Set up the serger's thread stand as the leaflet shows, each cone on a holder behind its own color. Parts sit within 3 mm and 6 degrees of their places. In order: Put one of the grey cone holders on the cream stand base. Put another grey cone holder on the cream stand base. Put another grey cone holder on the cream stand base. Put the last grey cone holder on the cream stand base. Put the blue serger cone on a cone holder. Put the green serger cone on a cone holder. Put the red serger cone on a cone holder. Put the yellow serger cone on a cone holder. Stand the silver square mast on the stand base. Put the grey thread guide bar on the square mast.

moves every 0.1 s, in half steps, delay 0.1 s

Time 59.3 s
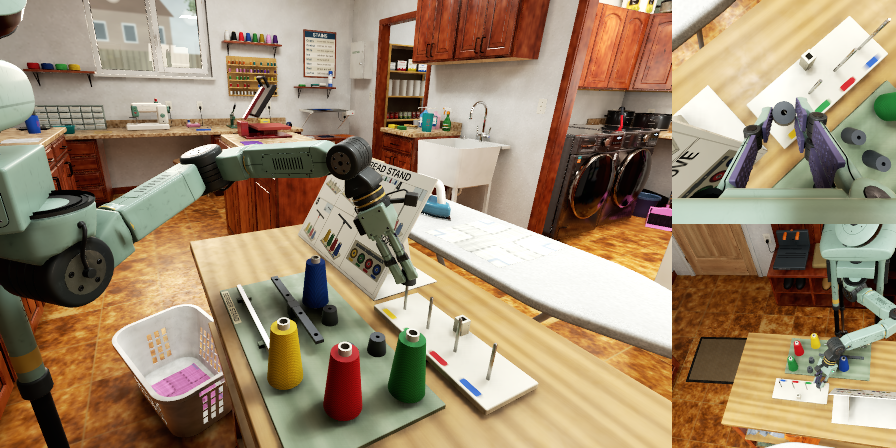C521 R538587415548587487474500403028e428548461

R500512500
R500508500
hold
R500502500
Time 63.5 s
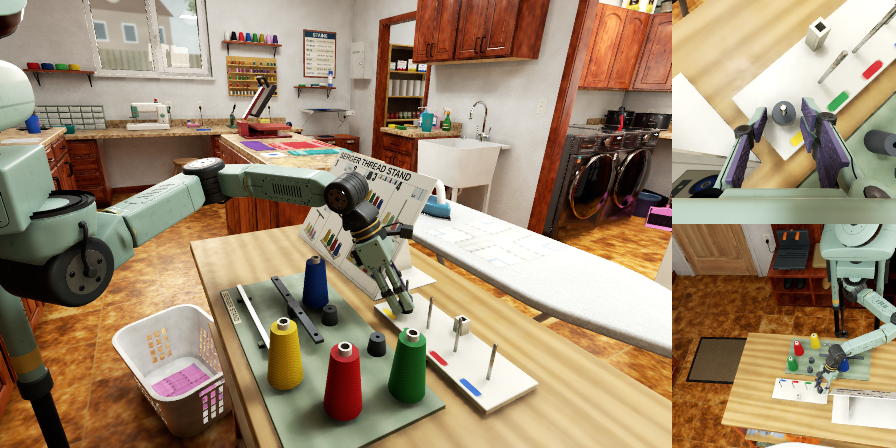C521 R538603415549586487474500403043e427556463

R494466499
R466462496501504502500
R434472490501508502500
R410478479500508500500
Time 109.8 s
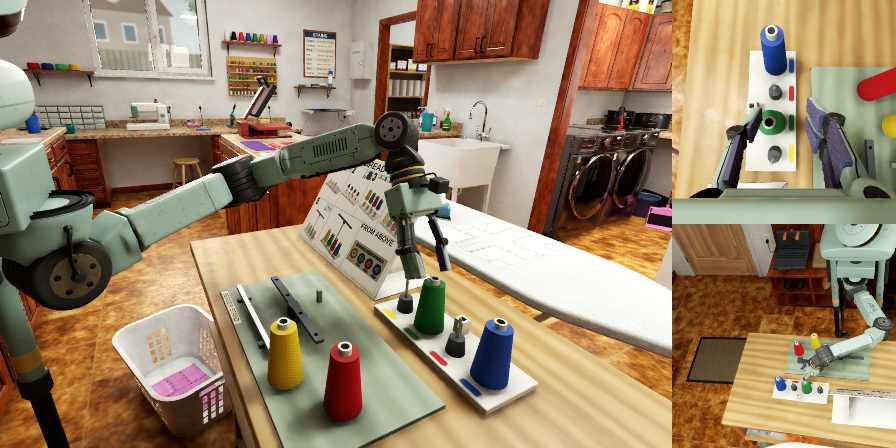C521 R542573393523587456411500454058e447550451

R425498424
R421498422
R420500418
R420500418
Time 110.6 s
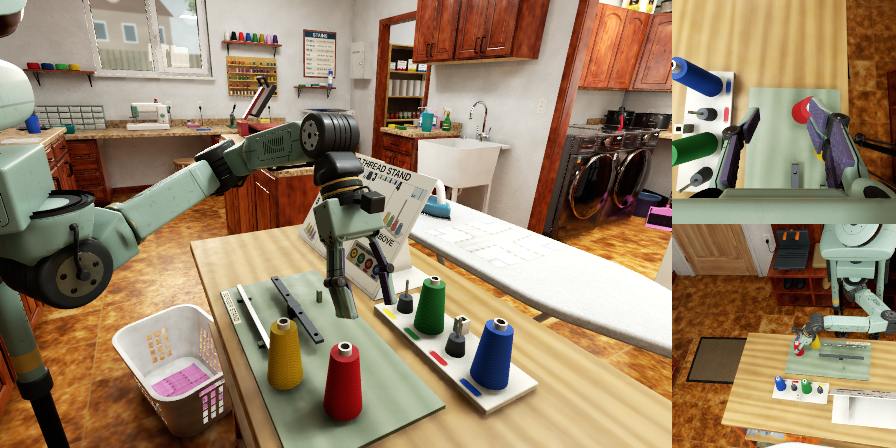C521 R512573362524587456412500452062e439544454

R471514469498500501500
R487510487
R498504497
hold
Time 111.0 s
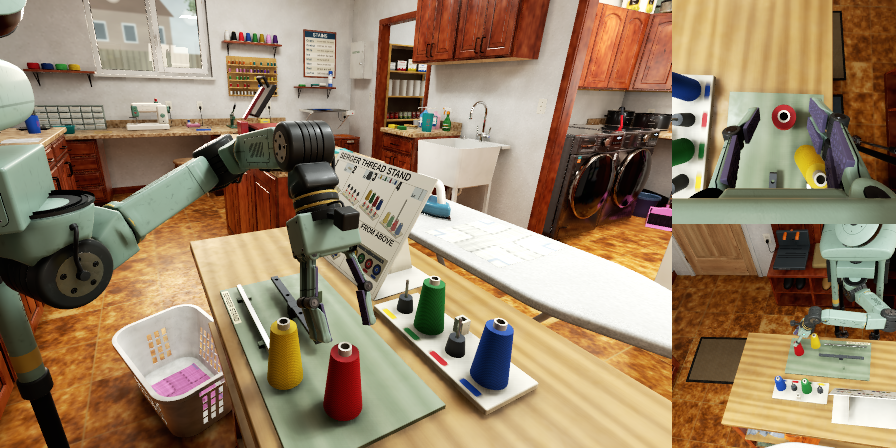C521 R506575355525587457413500451062e439542453

hold
R502514499
R502530499
R502544499
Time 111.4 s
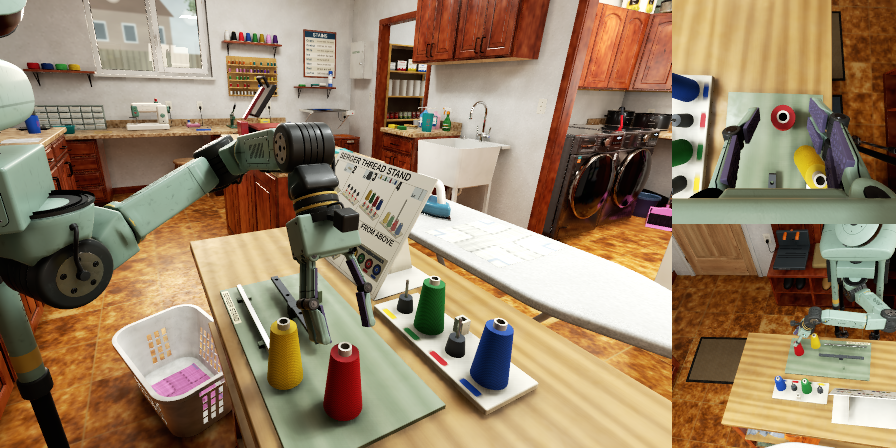C521 R506577355524587456413500452062e440544454

R503548500
R501546502
R498542501
R500530500
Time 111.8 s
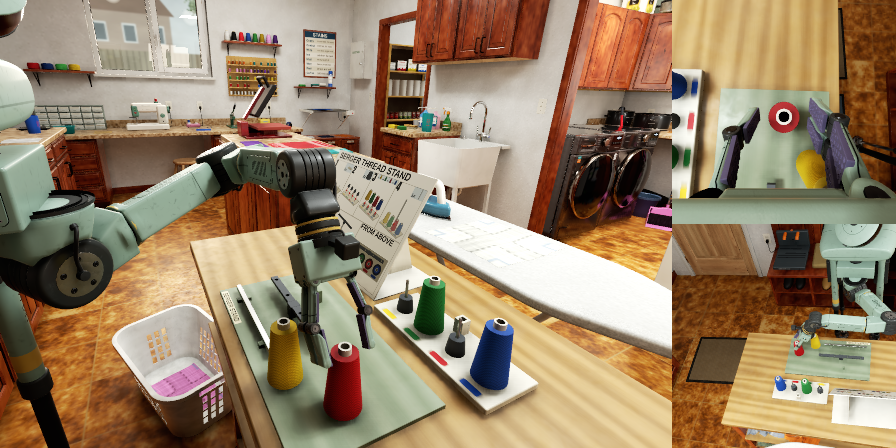C521 R506587355524587456412500452062e440548455

R500518500
R500508500
hold
hold
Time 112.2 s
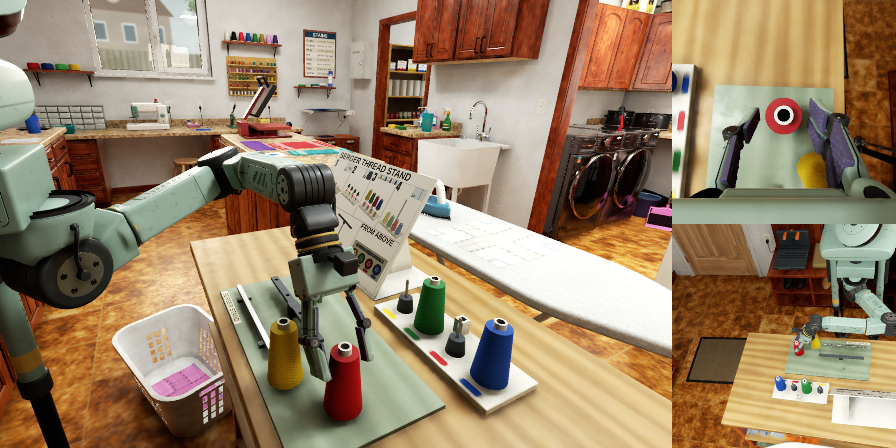C521 R506590355524587456412500452062e440549455

R500500500500500500460
R500500500500500500460
R500500500500500500460
R500500500500500500460
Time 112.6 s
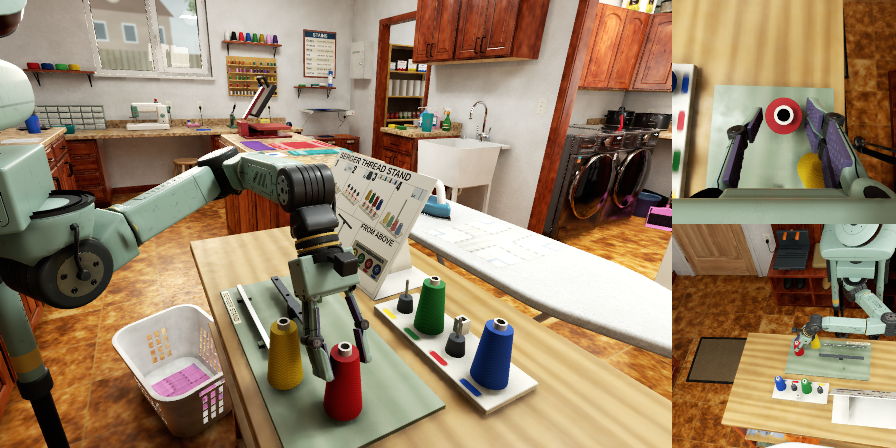C521 R506590355524587456412500452051e440549455

R500500500500500500460
R500500500500500500490
R500500500500500500490
R500500500500500500490
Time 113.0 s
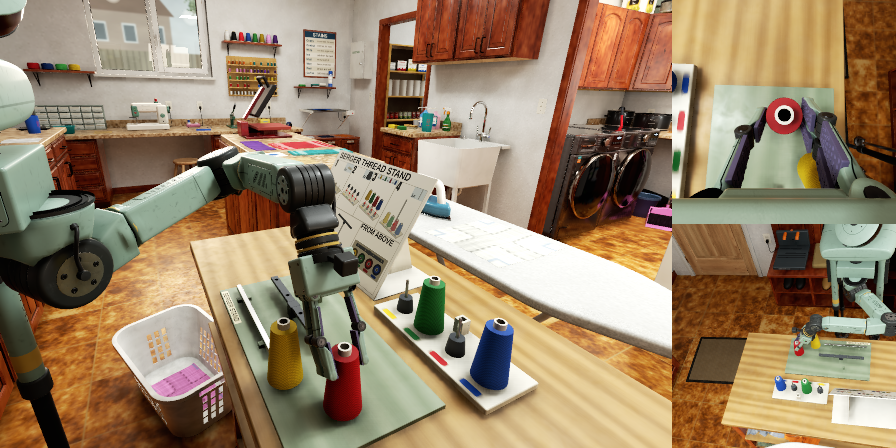C521 R506590355524587456412500452043e440549455

hold
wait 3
R500482500
R503466500
R509452505
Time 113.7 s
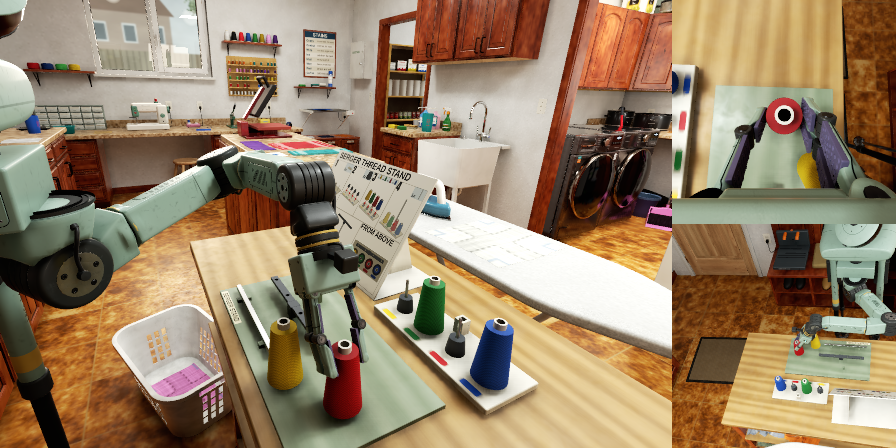C521 R506587355524587456413500452043e440547455

R523450513
R549446527
R572444540500502500500
R588448551
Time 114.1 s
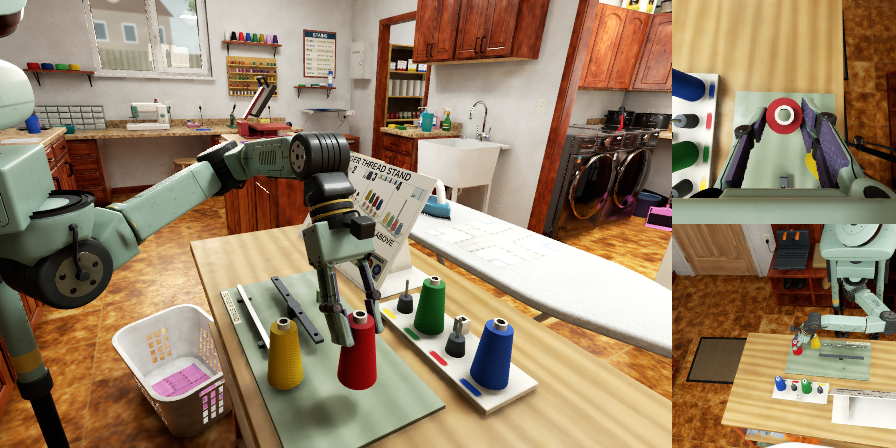C521 R515576360524587456412500452043e442545452

R591458551
R596466555502500499500
R596474555
R599482555502500499500
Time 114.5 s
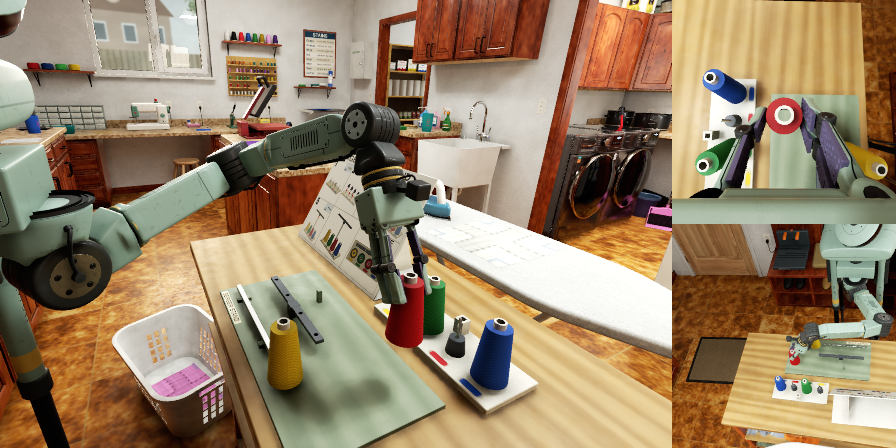C521 R532569370523587456412499453043e448544449

R596488555
R592498553500500497500
R580504547500502497500
R553508529
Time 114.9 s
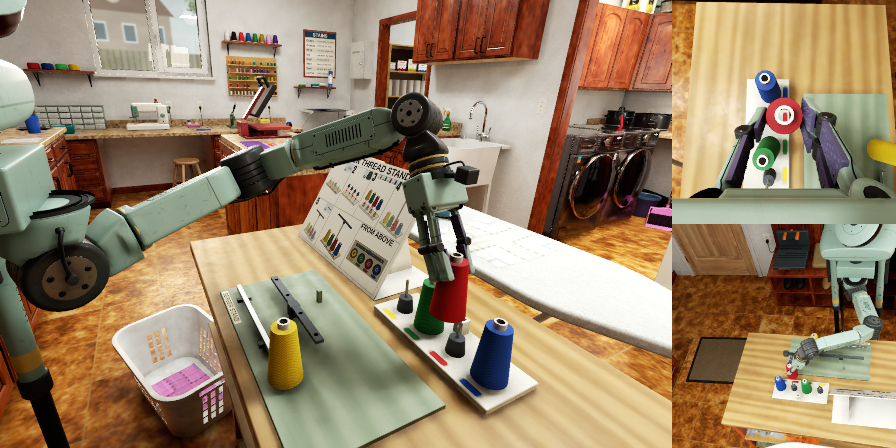C521 R553567382522587455411499455043e459546439

R527506515
R508504504502498499500
hold
R500500500
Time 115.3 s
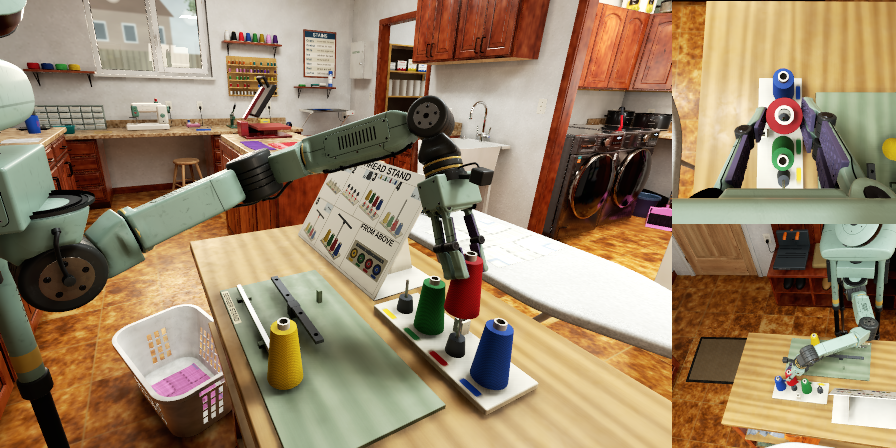C521 R556568384523587456411500454043e461546437

hold
R500500500
R502508499
R502520499
R502536499
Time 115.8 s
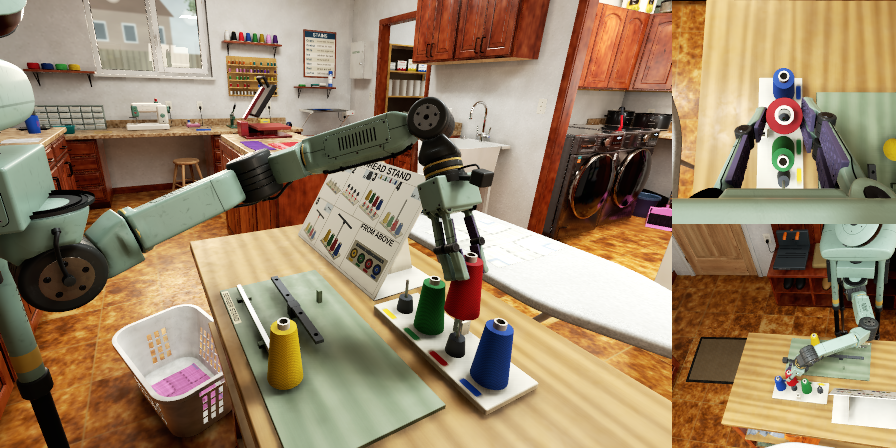C521 R556569384523587456411500454043e461546437

R500546500
R500554500
R501554502
R501546502
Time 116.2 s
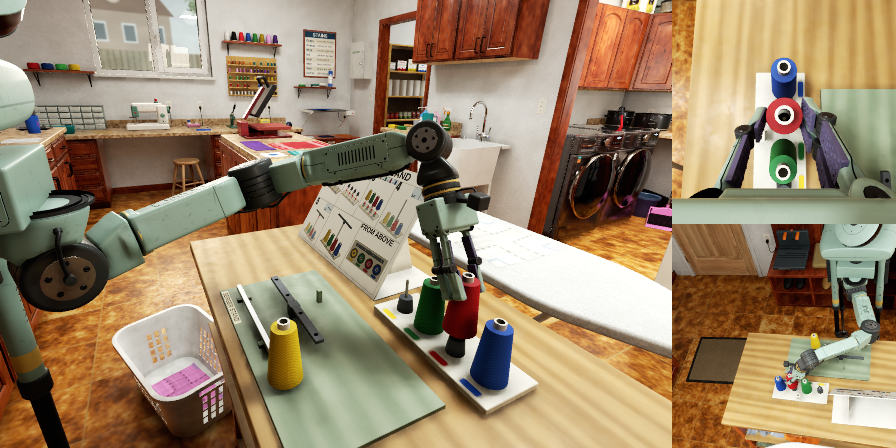C521 R556580384523587456411500454043e460552440

R500538500
R499528498
R500522500
R501514502
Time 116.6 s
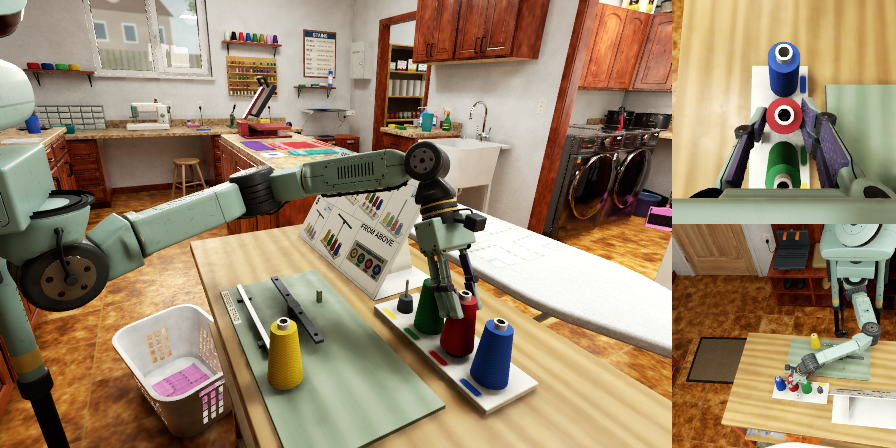C521 R557587384523587456411500454043e460556441

R498508501
hold
R500500500
hold
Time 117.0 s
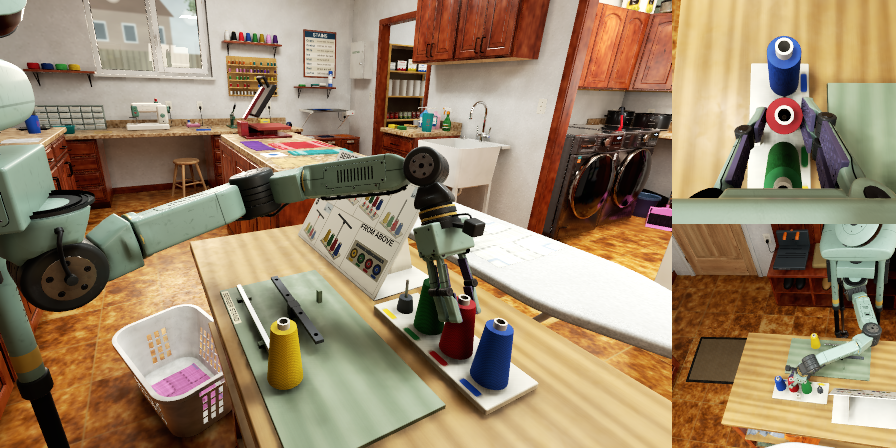C521 R556588384523587456411500454043e460556441

hold
R500500500500500500513
hold
hold
